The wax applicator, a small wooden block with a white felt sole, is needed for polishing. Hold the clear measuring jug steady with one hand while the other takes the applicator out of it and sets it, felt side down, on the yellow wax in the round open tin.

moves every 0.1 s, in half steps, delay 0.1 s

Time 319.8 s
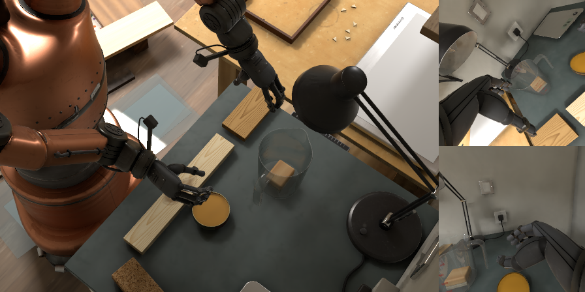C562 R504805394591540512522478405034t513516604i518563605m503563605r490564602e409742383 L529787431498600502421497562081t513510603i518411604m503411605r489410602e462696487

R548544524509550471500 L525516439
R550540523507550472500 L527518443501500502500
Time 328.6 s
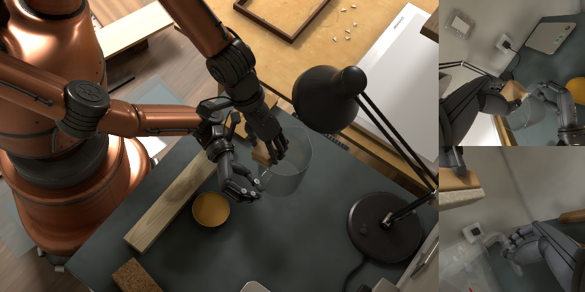C562 R529819394586515452455483413005t513529604i517549605m503545606r490543602e438781423 L525787404493599508426489567042t516463603i517408603m503409606r489411602e462708470

L423516433508536504500
L426528438506536505500
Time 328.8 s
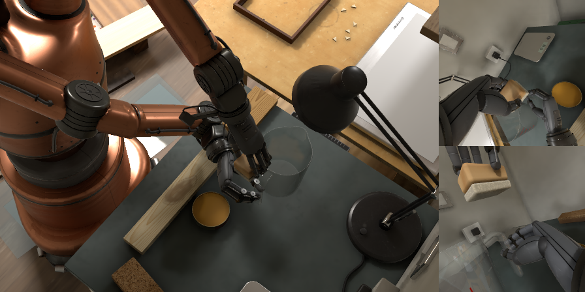C562 R529819394586515452455483413005t513529604i517549605m503545606r490543602e438781423 L517788397492599512436486576042t516463603i517408603m503409606r489411602e461709467

L434542445508536507500
L448556457506536505500
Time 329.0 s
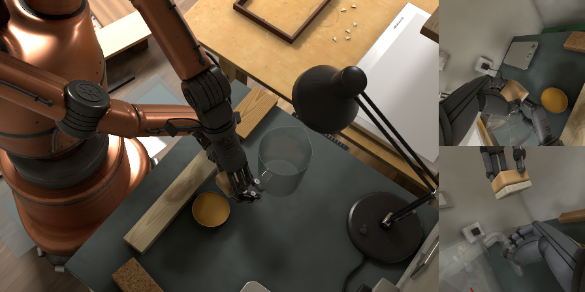C562 R529819394586515452455483413005t513529604i517549605m503545606r490543602e438781423 L508790390492598516448483583042t516463603i517408603m503409606r489411602e460712464

L459570468506536505500
L473586480506534505500
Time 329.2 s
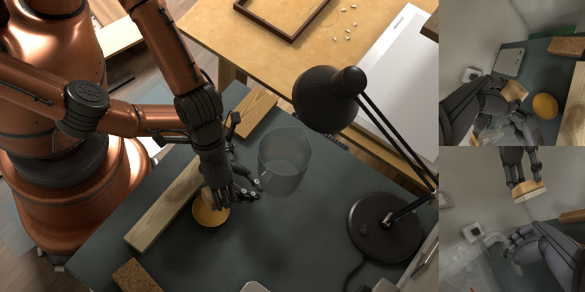C562 R529819394586515452455483413005t513529604i517549605m503545606r490543602e438781423 L502797385493598519460479589042t516463603i517408603m503409606r489411602e461718461

L486596491505530504500
L495592504504518502500
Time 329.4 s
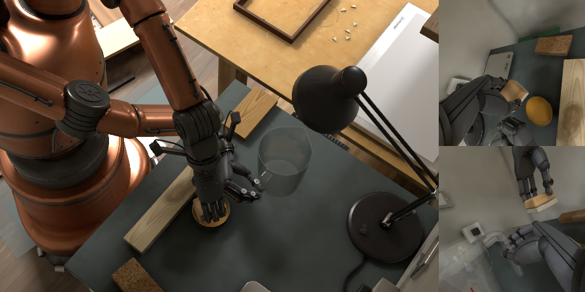C562 R529819394586515452455483413005t513529604i517549605m503545606r490543602e438781423 L499806383494597523472476593042t516463603i517408603m503409606r489411602e463725458

L501580512
L501560514
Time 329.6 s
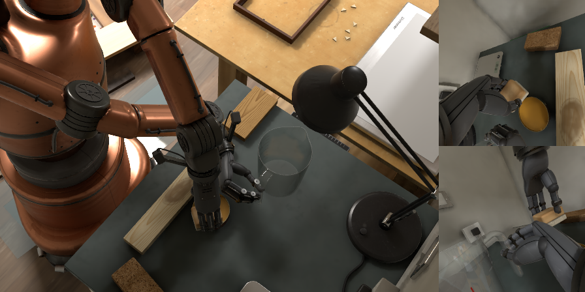C562 R530819394586515452455483413005t513530604i517549605m503545606r490543602e438781423 L499816383495597525480474594042t516463603i517408603m503409606r489411602e466732457

L501542514
L500522510
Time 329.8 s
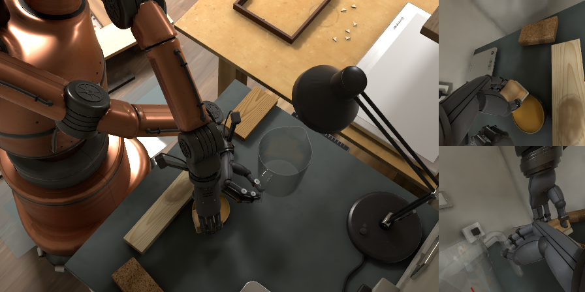C562 R529819394586515452455483413005t513530604i517549605m503545606r490543602e438781423 L499824385495597525480474595042t516463603i517408603m503409606r489411602e467736456

L501506504
hold
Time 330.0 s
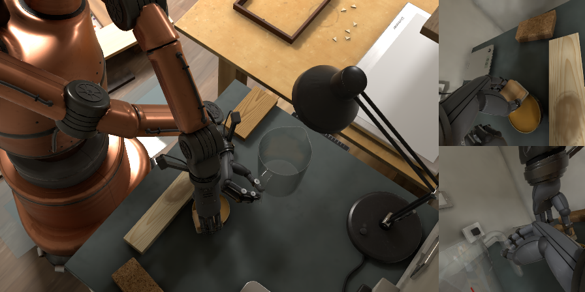C562 R529819394586515452455483413005t513530604i517549605m503545606r490543602e438781423 L499826386495597525480474595042t516463603i517408603m503409606r489411602e468736456

hold
L501500512
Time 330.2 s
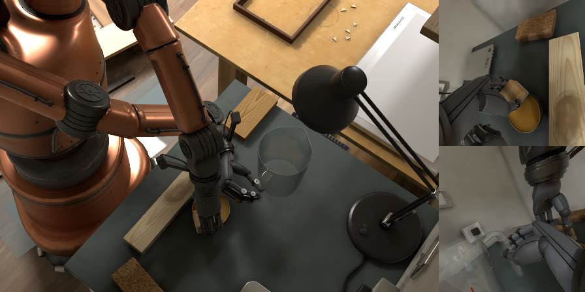C562 R529819394586515452455483413005t513529604i517549605m503545606r490543602e438781423 L499826386495597525480474595042t516463603i517408603m503409606r489411602e468736457

L505502524497502500500
Rt500514495i500495498r499500500 L506502528
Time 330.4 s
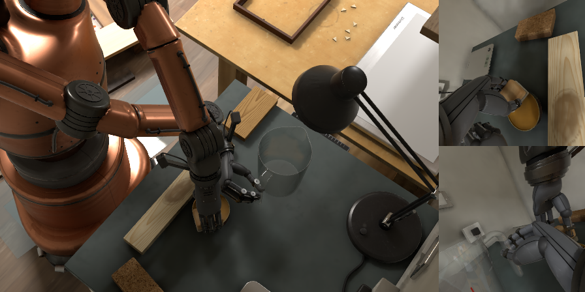C562 R529819394587515452455483412005t513529604i517549605m503545606r490543602e438781423 L499827388495597525480475595042t516463603i517408603m503409606r489411602e468735457

L504504529
L506504528
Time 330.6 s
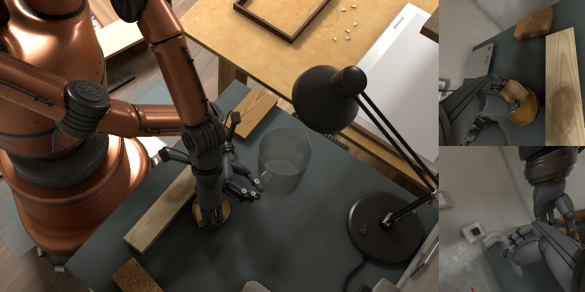C562 R529819394586515452455483413005t513530604i518549605m503545606r489543602e438781423 L500827391495597524480476595042t516463603i517408603m503409606r489411602e470733460

L505504524
L502506516
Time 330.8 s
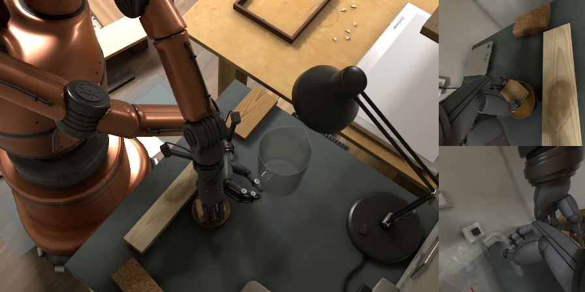C562 R529819394586515452455483413005t513530604i518549605m503546606r489543602e438781423 L501828394495597524480476595042t516463603i517408603m503409606r489411602e471731462

L500512507
L500512500
